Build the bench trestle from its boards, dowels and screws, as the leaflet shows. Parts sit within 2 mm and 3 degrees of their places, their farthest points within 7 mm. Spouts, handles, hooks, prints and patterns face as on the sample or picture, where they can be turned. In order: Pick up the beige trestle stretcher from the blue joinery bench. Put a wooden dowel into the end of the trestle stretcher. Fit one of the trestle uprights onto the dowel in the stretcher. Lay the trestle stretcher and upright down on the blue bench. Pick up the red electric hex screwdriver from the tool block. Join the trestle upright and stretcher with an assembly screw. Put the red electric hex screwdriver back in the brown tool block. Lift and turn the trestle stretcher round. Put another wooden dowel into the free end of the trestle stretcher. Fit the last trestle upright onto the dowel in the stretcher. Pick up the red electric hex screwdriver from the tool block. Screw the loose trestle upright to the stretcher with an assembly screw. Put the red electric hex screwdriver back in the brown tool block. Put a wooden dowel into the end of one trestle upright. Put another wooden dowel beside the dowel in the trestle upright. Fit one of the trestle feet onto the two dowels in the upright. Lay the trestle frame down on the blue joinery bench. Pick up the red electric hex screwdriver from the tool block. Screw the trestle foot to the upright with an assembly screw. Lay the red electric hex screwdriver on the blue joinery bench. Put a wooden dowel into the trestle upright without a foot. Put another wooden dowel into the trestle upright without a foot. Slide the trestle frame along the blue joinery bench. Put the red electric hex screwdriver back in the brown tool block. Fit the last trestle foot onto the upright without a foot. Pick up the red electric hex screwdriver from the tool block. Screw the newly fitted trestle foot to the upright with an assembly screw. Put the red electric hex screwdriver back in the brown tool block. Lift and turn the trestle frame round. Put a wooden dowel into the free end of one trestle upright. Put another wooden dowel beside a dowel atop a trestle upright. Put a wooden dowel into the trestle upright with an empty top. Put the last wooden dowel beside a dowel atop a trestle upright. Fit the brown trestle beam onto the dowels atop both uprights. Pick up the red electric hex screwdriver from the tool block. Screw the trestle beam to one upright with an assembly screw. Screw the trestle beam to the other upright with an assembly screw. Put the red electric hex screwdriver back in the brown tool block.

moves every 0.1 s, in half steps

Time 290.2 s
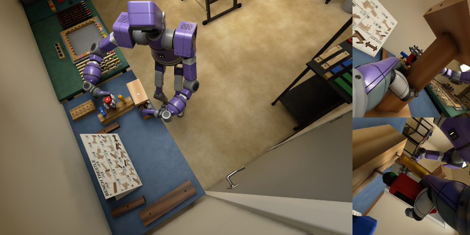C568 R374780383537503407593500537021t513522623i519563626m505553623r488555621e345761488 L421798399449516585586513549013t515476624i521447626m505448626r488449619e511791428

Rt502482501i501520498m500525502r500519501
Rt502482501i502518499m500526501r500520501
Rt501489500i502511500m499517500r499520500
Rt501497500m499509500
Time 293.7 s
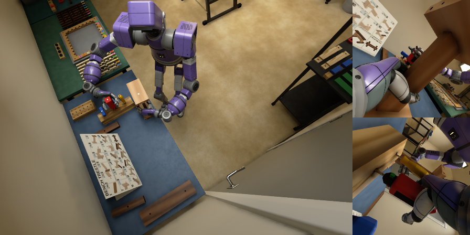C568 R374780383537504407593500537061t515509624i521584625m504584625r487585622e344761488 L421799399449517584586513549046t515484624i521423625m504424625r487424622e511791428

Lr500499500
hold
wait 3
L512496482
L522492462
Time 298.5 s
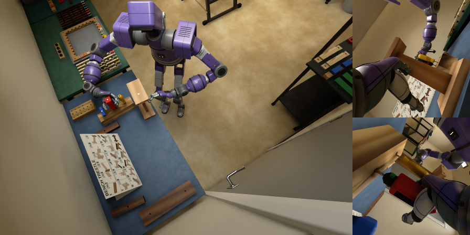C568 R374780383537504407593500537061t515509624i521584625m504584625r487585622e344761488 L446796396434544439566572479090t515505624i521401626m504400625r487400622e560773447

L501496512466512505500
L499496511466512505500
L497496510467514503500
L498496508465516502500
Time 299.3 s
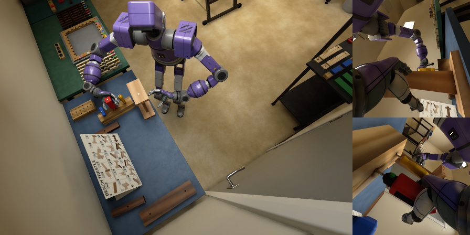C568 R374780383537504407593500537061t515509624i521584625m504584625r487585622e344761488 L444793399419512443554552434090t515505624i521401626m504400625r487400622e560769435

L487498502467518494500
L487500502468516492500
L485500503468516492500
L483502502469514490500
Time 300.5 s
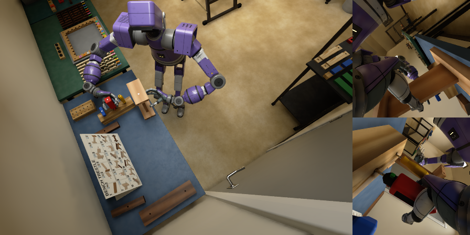C568 R374780383537504407593500537061t515509624i521584625m504584625r487585622e344761488 L436793402407500463537500407090t515505624i521401626m504400625r487400622e554765419

L498498499500498500500
L487496500500492500500
L476492499500484500500
L468494492500486500500
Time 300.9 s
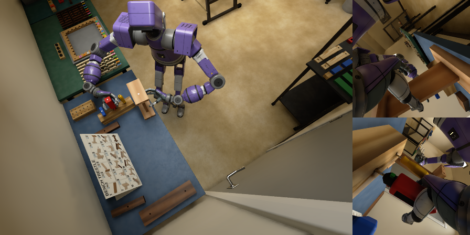C568 R374780383537504407593500537061t515509624i521584625m504584625r487585622e344761488 L434793401409500459541500409090t515505624i521401626m504400625r487400622e553766420

L465496486
L468500483
L473500488
L485500494
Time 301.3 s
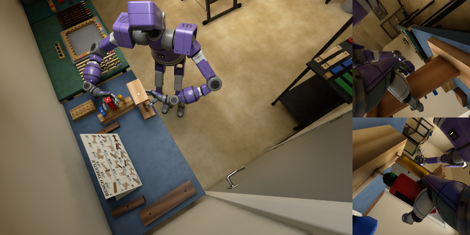C568 R374780383537504407593500537061t515509624i521584625m504584625r487585622e344761488 L427792398411500455545500411090t515505624i521401626m504400625r487400622e548769417

L496500498
hold
Lt500495500i500504500m500505500r500504500
hold
Lt500495500i500504500r500504500
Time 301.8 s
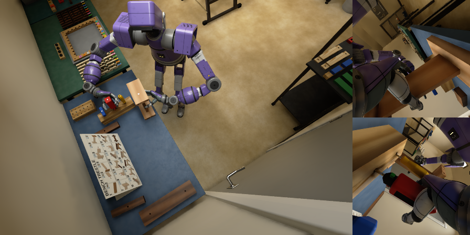C568 R374780383537504407593500537061t515509624i521584625m504584625r487585622e344761488 L426792398411500455545500411083t515502625i521404626m504404625r487403622e548769416

Lt500496500i500504500m500505500r500504500
Lt499495500i500504500m500505500r500504500
Li500504500m500505500r500504500
Lt500496500i500504500m500505500r500504500
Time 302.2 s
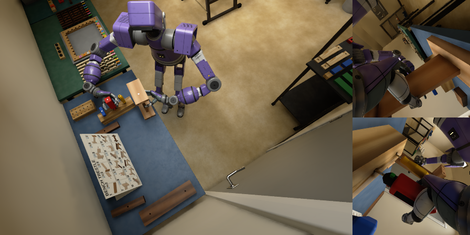C568 R374780383537504407593500537061t515509624i521584625m504584625r487585622e344761488 L426792398411500455545500411072t515496625i521409626m504409625r487408622e548769416

Lt500496500i500504500m500505500r500504500
Lt500496500i500504500m500505500r500504500
Lt500501500i500504500m500499500r500505500
Lt500492500m500502499r500505500
Lt502471497i500514500m500508499r500503500
Lt503453490i499524498m500514498r501505500
Lt504449486i499527496m500515498r501507499
Lt504449485i499529495m500517497
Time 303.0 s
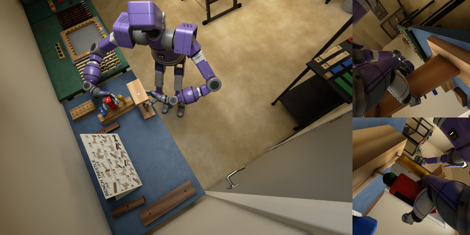C568 R374780383537504407593500537061t515509624i521584625m504584625r487585622e344761488 L426792398411500455545500411063t515492625i521413626m504413625r488413622e548769416

hold
Lr500508500
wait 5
R493498517
R486498535
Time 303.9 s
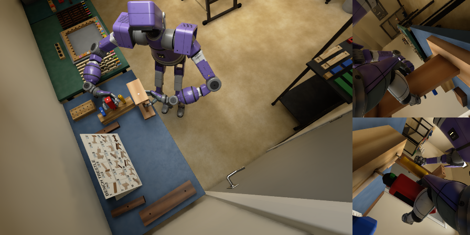C568 R374780384537504407593500537061t515509624i521584625m504584625r487585622e344760489 L426792398411500455545500411063t515491625i521413626m504413625r487413622e548769416

R480498551
R475496559 L500496500
R475494564 L500480500
R476486558 L503464499
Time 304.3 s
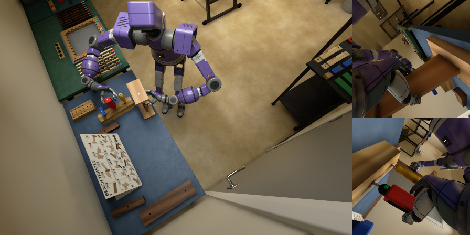C568 R369780396537504407593500537061t515509624i521584625m504584625r487585622e342753499 L426791398411501455545500411063t517491625i521413626m504413625r487413622e548768416

R485460537 L516460495
R493436517 L537466490t498451485i500531495r500507499
R500424504 L563478484499500502500
R502426501 L580490481t496451485
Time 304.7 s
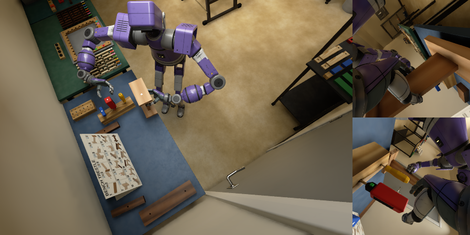C568 R366768401537504407593500537061t515509624i521584625m504584625r487585622e339741505 L433784396411500455545500411063t520491625i521413626m504414625r487415622e555762417

R502442501 L570498483
R499458502 L550498486
R497478501 L527498492t495450484i499530495m501516497r501507500
hold
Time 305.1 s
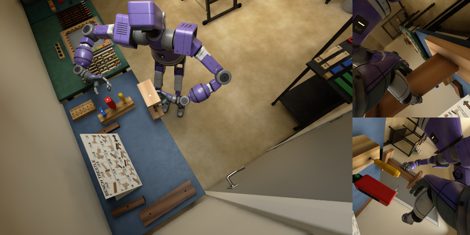C568 R367758401537504407593500537061t515509624i521584625m504584625r487585622e338738506 L445784393411500455545500411063t519491625i521413626m504414625r487415621e562757422

R500500500
hold
hold
B501501499
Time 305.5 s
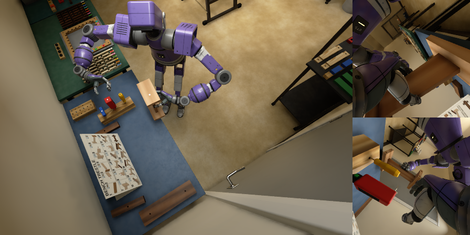C568 R367758401537504407593500537061t515509624i521584625m504584625r487585622e338738506 L445784393411500455545500411063t516492625i521414625m505413625r488414622e562757422

B505504496
B513510489
B523517480
B531523472
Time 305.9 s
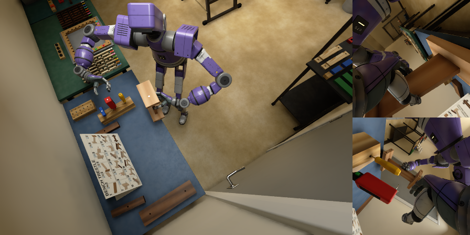C568 R366758400535503406594500535061t515509624i521584625m504584625r487585622e342738504 L444784390410500457543500410063t516492625i521414625m505413625r488414622e562757413

B538528466
B542530463
B544532461
B544532461
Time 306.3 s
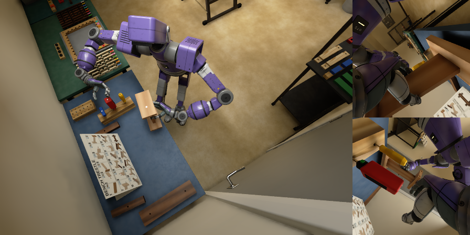C568 R365758389523504403597500523061t515509624i521584625m504584625r487585622e352738497 L442784370405500468532500405063t516492625i521414625m505413625r488414622e561757382

B542530463
B537526467
B531522472
B523517479
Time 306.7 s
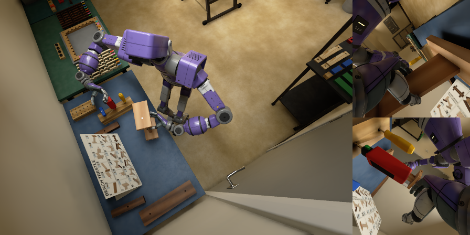C568 R363758380514504401599500514061t515509624i521584625m504584625r487585622e360738489 L437784353403500478522500403063t516492625i521414625m505413625r488414622e557757353

B513510488
B504504496
hold
hold
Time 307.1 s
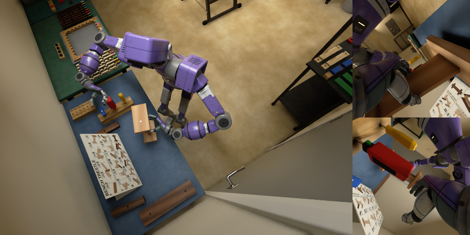C568 R362758378511504401599500511061t515509624i521584625m504584625r487585622e362738487 L436784350402500480520500402063t516492625i521414625m505413625r488414622e556757347

hold
hold
hold
hold
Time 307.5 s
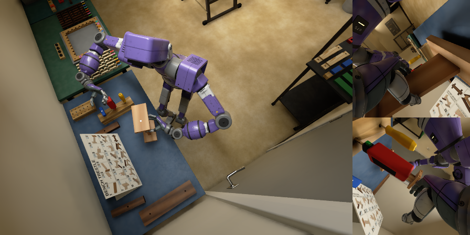C568 R362758378511504401599500512061t515509624i521584625m504584625r487585622e362738487 L436784350402500480520500402063t516492625i521414625m505413625r488414622e556757348

L502486501491490500500t498450485r500507499
L500476500482480500500
L497472501477476501500
L496476503477474501500
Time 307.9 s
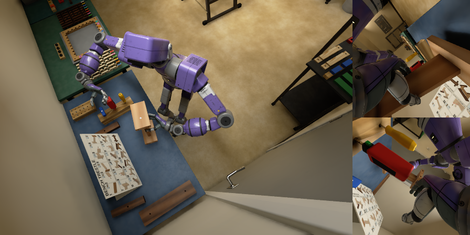C568 R362758378512504401599500512061t515509624i521584625m504584625r487585622e362738487 L436781349405497469532490406063t514492625i521414625m505413625r488413621e559756349

L491480504477474501500
L488484505475476500500
L483486507474476502500
L480490508474476502500
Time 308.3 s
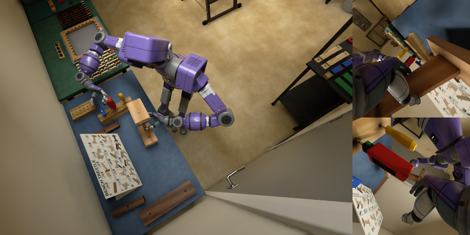C568 R362758378511504401599500512061t515509624i521584625m504584625r487585622e362738487 L433777349413489452549473417063t514492625i521414625m505413625r488413621e560759353

L477494508472476501500
L476496507472478501500
L474500507470480500500
L474500507470482500500
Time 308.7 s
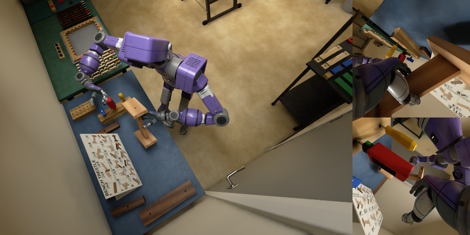C568 R362758378511504401599500511061t515509624i521584625m504584625r487585622e362738487 L429776350422477442562457434063t514491624i521414625m505413625r488413621e554769356

L477502506470484497500t501451485
L477504506469486495500
L478506502469488490500
L478506502469488486500
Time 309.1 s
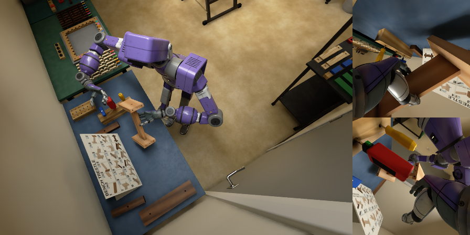C568 R362758378511504401599500511061t515509624i521584625m504584625r487585622e362738487 L424777351427466440566442453063t514491624i521413625m505413625r488412621e547775358

L479506500471488482500
L481506501475488478500t502451485
L484508500479488475500
L486508501483488473500
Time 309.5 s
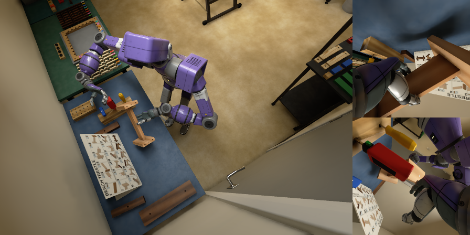C568 R362758378511504401599500511061t515509624i521584625m504584625r487585622e362738487 L420779351428466440559424472063t514491624i521413625m505413625r488412621e538778354

L486508501484488471500
L486506501486488470500
L488508501487488468500t503451485
L490508502490488468500
